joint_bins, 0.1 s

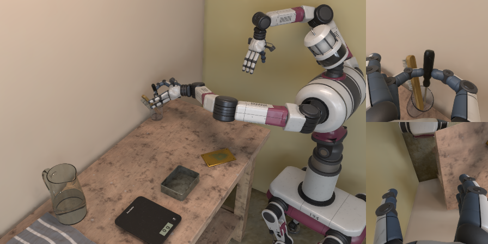R joints 151 7 65 81 -38 -87 -30, 496 8 304, 0 0 -100, 0 100 0, 126, tips 0 -75 145, 23 74 147, 0 74 147, -23 74 147. L joints 110 42 66 80 11 63 33, 836 418 197, 86 49 -13, 50 -80 33, 12, tips 0 18 129, 23 -94 136, 0 -13 131, -23 -94 137. Torso joints 169. Camera -363 1520 1144, 55 -60 -58, -74 -67 0

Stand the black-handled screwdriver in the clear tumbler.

128 128 128 128 128 128 128 255 128 128 128 128 128 128 128 128 128 128 128 128 121 128 131 127 121 130 132 0 128 128 128 128 128 128 128 128 128 128 128 128 128
